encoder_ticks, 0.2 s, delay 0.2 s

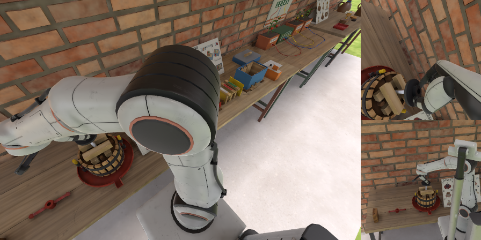R joints -40 3 118 -71 53 39, 549 210 323, 13 -45 -88, 97 25 1, 16, tips 22 40 176, 22 92 178, 10 64 89, -14 61 79, -31 60 72. Torso joints 581. Base. Camera 1 111 862, 50 -39 -77, -62 -79 0
1598,2083,3393,1240,2653,2487,16,22,40,176,22,92,178,10,64,89,-14,61,79,-31,60,72,581,0,0,2048

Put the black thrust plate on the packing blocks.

1601,2087,3401,1233,2642,2503,1,24,67,167,26,65,168,10,64,89,-14,61,79,-31,60,72,581,0,0,2048
